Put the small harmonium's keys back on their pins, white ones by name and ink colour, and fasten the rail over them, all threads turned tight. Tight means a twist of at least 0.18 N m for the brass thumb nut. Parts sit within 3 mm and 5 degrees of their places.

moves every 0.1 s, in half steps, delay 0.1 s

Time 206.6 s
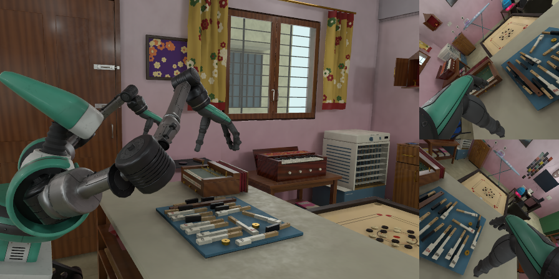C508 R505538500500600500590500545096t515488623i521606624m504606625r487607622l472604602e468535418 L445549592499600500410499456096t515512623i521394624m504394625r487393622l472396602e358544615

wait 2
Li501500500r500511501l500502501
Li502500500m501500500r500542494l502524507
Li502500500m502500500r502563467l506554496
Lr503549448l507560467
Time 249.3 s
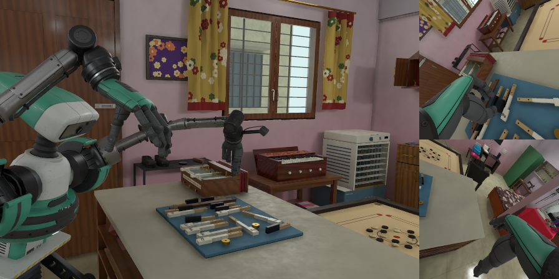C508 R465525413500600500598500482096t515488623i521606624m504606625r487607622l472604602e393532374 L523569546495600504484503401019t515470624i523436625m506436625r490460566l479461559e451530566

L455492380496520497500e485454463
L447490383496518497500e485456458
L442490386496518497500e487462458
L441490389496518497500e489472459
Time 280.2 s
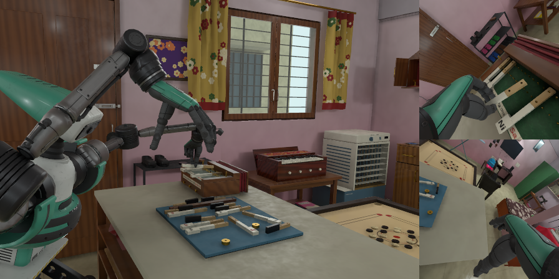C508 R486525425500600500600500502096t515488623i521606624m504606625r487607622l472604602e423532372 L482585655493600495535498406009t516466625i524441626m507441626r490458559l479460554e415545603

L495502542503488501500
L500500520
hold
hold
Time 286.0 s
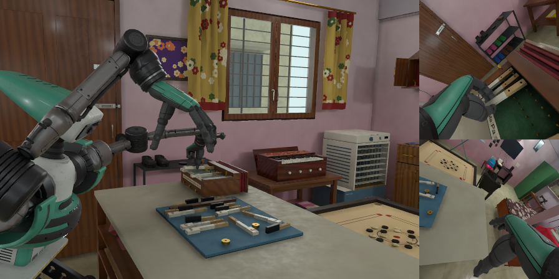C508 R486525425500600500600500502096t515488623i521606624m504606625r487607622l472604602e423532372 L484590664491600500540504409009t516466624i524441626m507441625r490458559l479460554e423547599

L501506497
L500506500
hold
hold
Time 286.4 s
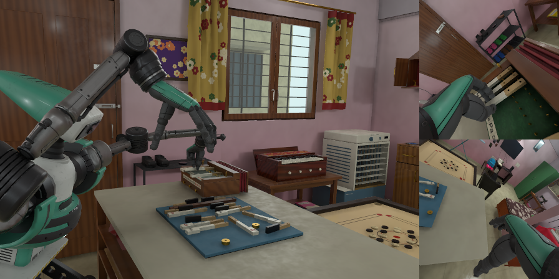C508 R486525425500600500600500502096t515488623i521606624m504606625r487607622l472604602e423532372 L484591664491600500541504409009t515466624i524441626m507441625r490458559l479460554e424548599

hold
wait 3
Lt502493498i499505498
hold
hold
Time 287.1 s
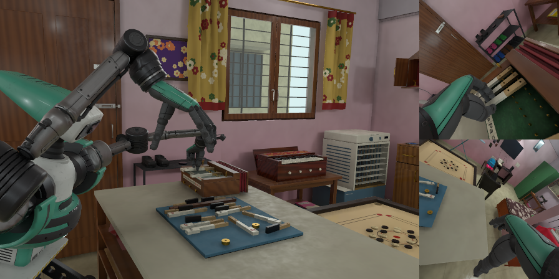C508 R486525425500600500600500502096t515488623i521606624m504606625r487607622l472604602e423532372 L484591664491600500541504409009t515466624i523442626m507441625r490458559l479460554e424548599

L499502498502500499500
L499506498503500496500t501495499i500503499m500502500
L500508500t500498500i500501500m500501500
L498506501501502497500t500501500i500499500m500499500
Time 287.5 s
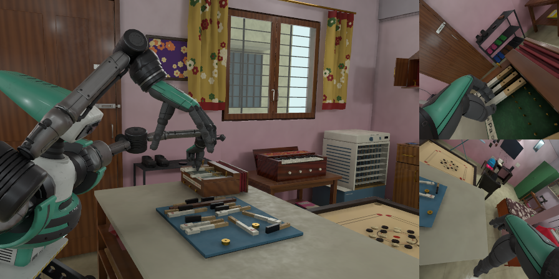C508 R486525425500600500600500502096t515488623i521606624m504606625r487607622l472604602e423532372 L484592664492600501541504409009t516466624i524441626m507441626r490458559l479460554e422548600

Lt500501500
L499500503t500502500i500498500m500497500
Lt500502500i500497500m500497500
Lt500503500i500496500m500495500
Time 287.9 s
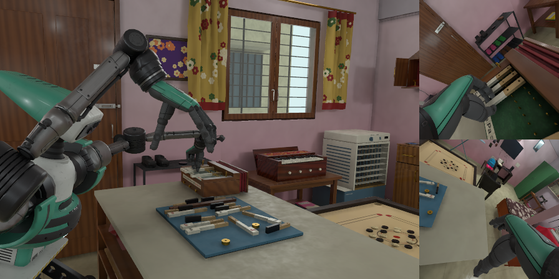C508 R486525425500600500600500502096t515488623i521606624m504606625r487607622l472604602e423532372 L484593664493600502540504409014t515468625i524439626m507439626r490458559l479460554e421548601

Lt500502500
L499496498i500499500m500497500
L498482501
L498468501i500499500m500498500r500500501l500500501
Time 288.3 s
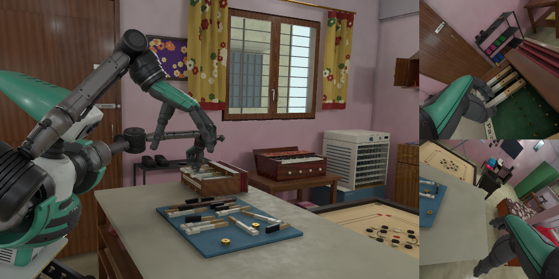C508 R486525425500600500600500502096t515488623i521606624m504606625r487607622l472604602e423532372 L484593664493600502540504409019t515470625i524436626m507436625r490458559l479460554e421548600

L500462500m499500500r500500502l500500502
L499468498m500501500l500500503
L499482498m500501500r500500502l500500503
L500494500r500500502
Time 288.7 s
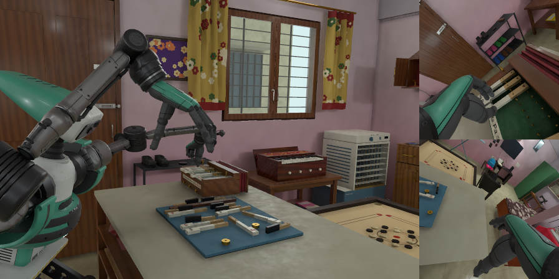C508 R486525425500600500600500502096t515488623i521606624m504606625r487607622l472604602e423532372 L484586664493600502540504409020t515471625i524435626m506435625r490459561l478460555e422546600

Ll500500502
Lr500500502
hold
Lr499500502l501501501
hold
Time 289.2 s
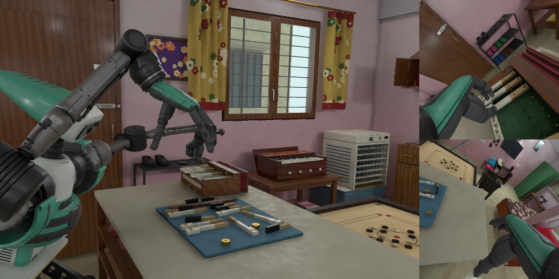C508 R486525425500600500600500502096t515488623i521606624m504606625r487607622l472604602e423532372 L484585664493600502540504409020t515471625i524435626m506435625r490459565l479461559e422546599

Lr500501501
Lr500501501
hold
L498498496t500499500i500501500m500501500r500500501
L500492480502504499500r500500501
L502486462502510499500
L505486436499516498500
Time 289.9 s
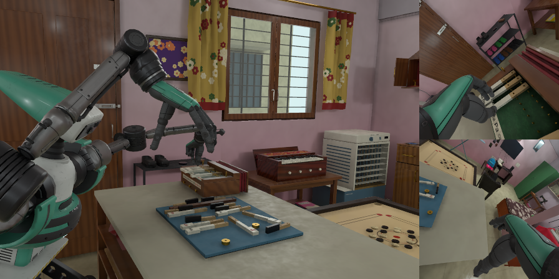C508 R486525425500600500600500502096t515488623i521606624m504606625r487607622l472604602e423532372 L484585662493600502539505408019t515470625i524436626m506436625r490460566l479461559e420546600

L506488415499518498500e457498520
L508494395499522498500e460500519
L510500380498522501500e468506513
L509506374497520499500e484504508
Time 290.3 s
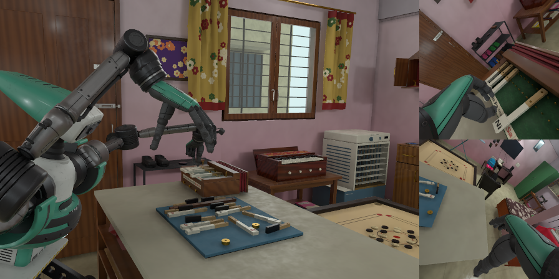C508 R486525425500600500600500502096t515488623i521606624m504606625r487607622l472604602e423532372 L486583646495600504527505404018t515470625i524436626m506436625r490460566l479461559e411546605

L509512374497518499500e495502503
L509514374497516499500e507494497
L511516373497512499500e520490491
L511516373497508499500e530482484
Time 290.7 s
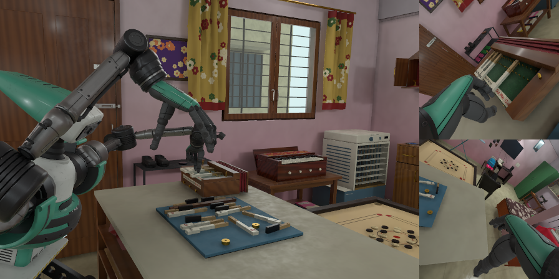C508 R486525425500600500600500502096t515488623i521606624m504606625r487607622l472604602e423532372 L488585616497600504513504401018t515470625i524436626m506436625r490460566l479461559e410546605

L511520373
L511520373
L511520373496500500500
L511522373496496500500e558480459
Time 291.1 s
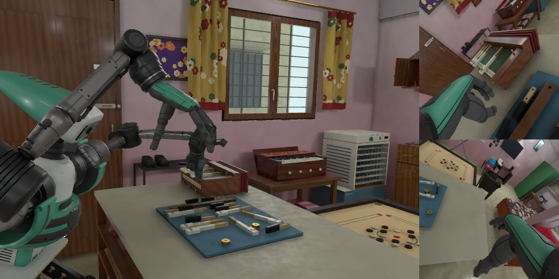C508 R486525425500600500600500502096t515488623i521606624m504606625r487607622l472604602e423532372 L490588593498600504510504401018t515470625i524436626m506436625r490460566l479461559e416543602

L511524373497492499500e562462444
L511524373497490499500e567458431
L511520373497486499500e564460424
L511524373496484500500e564462410
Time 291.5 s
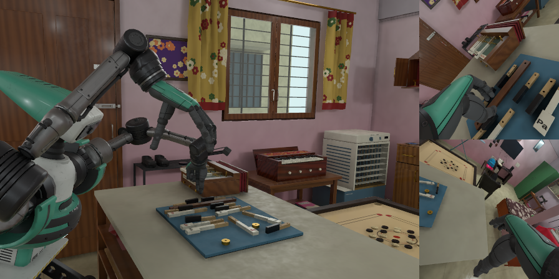C508 R486525425500600500600500502096t515488623i521606624m504606625r487607622l472604602e423532372 L492593567499600502515503401018t515470625i524436626m506436625r490460566l479461559e429536591

L510524376497480499500e561472405
L510522376497476499500e555476397
L510520380497476499500e548488400
L508516395496478497500e539496409
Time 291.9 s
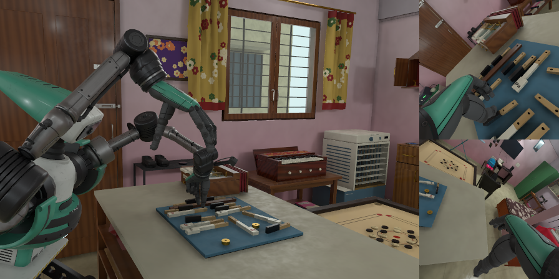C508 R486525425500600500600500502096t515488623i521606624m504606625r487607622l472604602e423532372 L494598541499600501529502404018t515470625i524436626m506436625r490460566l479461559e442530571

L506516413497480499500e528498418
L506510438499484498500e518500439
L504506456499488498500e513506461
L501502478e505506487
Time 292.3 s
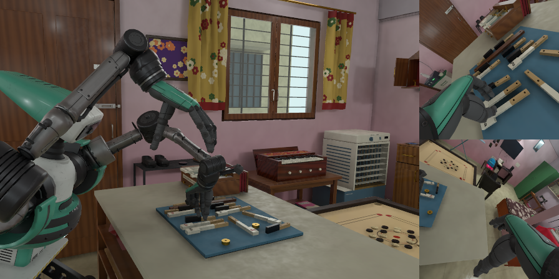C508 R486525425500600500600500502096t515488623i521606624m504606625r487607622l472604602e423532372 L496601522500600501543501410018t515470625i524436626m506436625r490460566l479461559e449529553

L499500494e501502497
Le499500503
hold
hold
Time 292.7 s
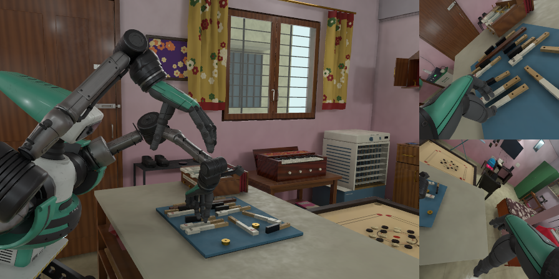C508 R486525425500600500600500502096t515488623i521606624m504606625r487607622l472604602e423532372 L496602519500600501545500411018t515470625i524436626m506436625r490460566l479461559e449530551

hold
hold
L500516500
L497530499
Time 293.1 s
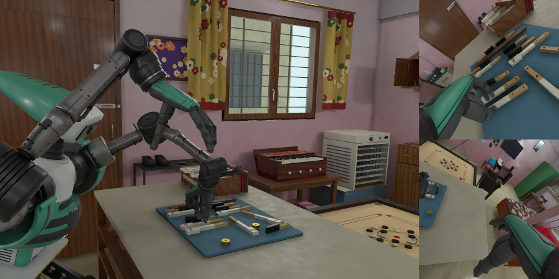C508 R486525425500600500600500502096t515488623i521606624m504606625r487607622l472604602e423532372 L496602519500600500545500411018t515470625i524436626m506436625r490460566l479461559e449530551

L497536499
L500530500t500497500i500504500m500503500
L500518500t500495500i500506500m500505500
Lt500495500i500506500m500505500
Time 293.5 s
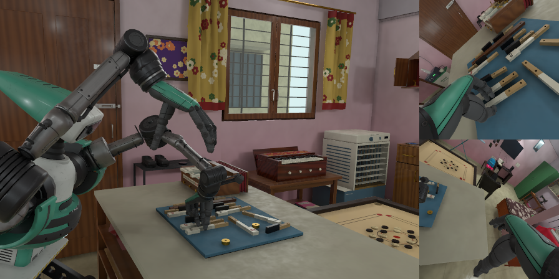C508 R486525425500600500600500502096t515488623i521606624m504606625r487607622l472604602e423532372 L496609519500600500545500411014t515468625i524438626m506439625r490460566l479461559e451533551

Lt500495500i500506500m500505500
Lt500499500i500502500m500501500
Lt500494498i499504498m500502499r500500499
L500498500t500492497r500500497l500500497
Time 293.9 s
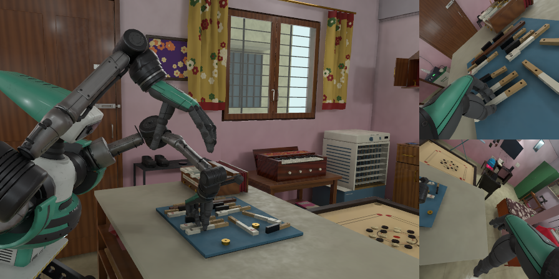C508 R486525425500600500600500502096t515488623i521606624m504606625r487607622l472604602e423532372 L496609519500600500545500411010t515467625i524442626m506442626r490460566l479461559e451534551

L499484507t500491497i499505498m500504498
L498464519500504500500t501492498r500500497
L494456545498512501500r500500497l501499498e476468538
L495456573498520501500e466464556
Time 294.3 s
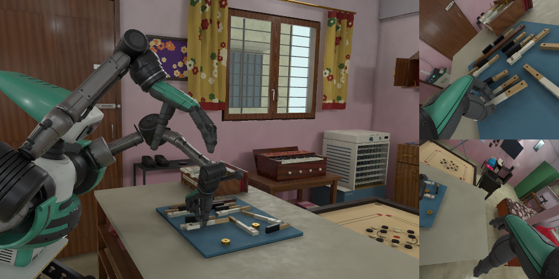C508 R486525425500600500600500502096t515488623i521606624m504606625r487607622l472604602e423532372 L495604522500600500543500410008t515466625i524442626m507442625r490460562l479461556e450532553

L491460599501524502500
L490464615501524502500r500499498l500499498
L492468623501524502500
L490472624501522502500e436492585
